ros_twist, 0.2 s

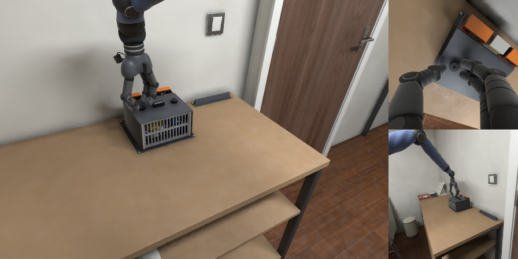R 951 13 954, 3 -5 -100, 44 -89 6, 30, tips 0 -27 176, 15 26 178, -15 25 178. Base. Camera 187 274 1388, 70 -44 -56, -51 -86 4

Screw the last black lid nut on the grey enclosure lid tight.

twist: {linear: {x: -0.002, y: -0.004, z: -0.015}, angular: {x: 0.00, y: 0.01, z: 1.89}}
gripper: {position: 0.029}
thumb: {thumb_x: 0.000, thumb_y: 0.000, thumb_z: 0.000}
index: {index_x: 0.000, index_y: 0.000, index_z: 0.000}
middle: {middle_x: 0.000, middle_y: 0.000, middle_z: 0.000}
cmd_vel: {linear: {x: 0.000, y: 0.000}, angular: {z: 0.00}}
